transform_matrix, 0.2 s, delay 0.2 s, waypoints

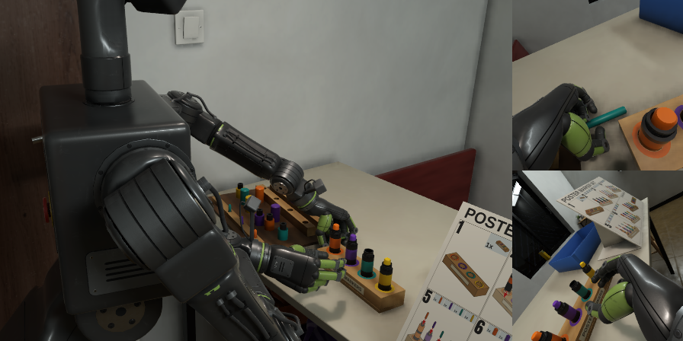R 441 86 846, 92 26 -28, 27 -96 -1, 32, tips 15 23 124, 23 70 126, 6 71 126, -10 40 66, -21 39 60. L 564 257 758, 5 -36 -93, -99 -14 0, 14, tips 17 -26 107, 17 -67 108, 6 -44 74, -10 -40 66, -21 -39 60. Base. Camera -62 -747 1405, 35 87 -36, 93 -37 2
right matrix: 0.271 0.273 0.923 0.441 0.071 -0.962 0.264 0.086 0.960 -0.006 -0.280 0.846; gripper: 0.032; thumb: 0.015 0.023 0.124; index: 0.023 0.070 0.126; middle: 0.006 0.071 0.126; ring: -0.010 0.040 0.066; little: -0.021 0.039 0.060
left matrix: 0.131 -0.990 0.050 0.564 -0.922 -0.140 -0.361 0.257 0.365 0.001 -0.931 0.758; gripper: 0.014; thumb: 0.017 -0.026 0.107; index: 0.017 -0.067 0.108; middle: 0.006 -0.044 0.074; ring: -0.010 -0.040 0.066; little: -0.021 -0.039 0.060
base: 0.000 0.000 0.000

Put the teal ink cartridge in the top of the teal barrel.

right matrix: 0.271 0.273 0.923 0.441 0.072 -0.962 0.264 0.087 0.960 -0.005 -0.281 0.845
left matrix: 0.133 -0.990 0.049 0.564 -0.920 -0.142 -0.365 0.259 0.368 0.004 -0.930 0.756; gripper: 0.009; thumb: 0.018 -0.031 0.107; index: 0.018 -0.062 0.108; middle: 0.006 -0.044 0.073; ring: -0.010 -0.041 0.067
base: 0.000 0.001 0.001
